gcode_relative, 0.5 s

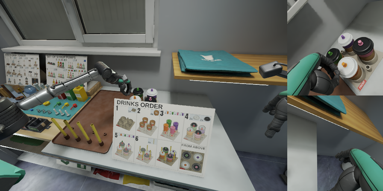R 427 -285 295, 0 0 -100, 89 -46 0, 96, tips 15 -12 123, 21 106 124, 4 106 125, -13 107 122, -28 104 102. L 588 270 186, 1 0 -100, -96 26 -1, 0, tips 17 -46 119, 23 -59 123, 6 -56 122, -10 -41 63, -21 -40 57. Base. Camera 126 24 553, 77 23 -59, 27 -96 -2

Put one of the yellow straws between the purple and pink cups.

T2 G91 G1 X-80.3 Y41.5 Z13.9 A0.3 B-0.3 C-17.4 S20.9
T2 M100 (thumb) -1.1 11.1 3.5
T2 M100 (index) 0.9 -3.7 1.3
T2 M100 (middle) 0.4 -5.2 1.9
T2 M100 (ring) 0.0 0.0 1.3
T2 M100 (little) -0.2 -0.1 1.6
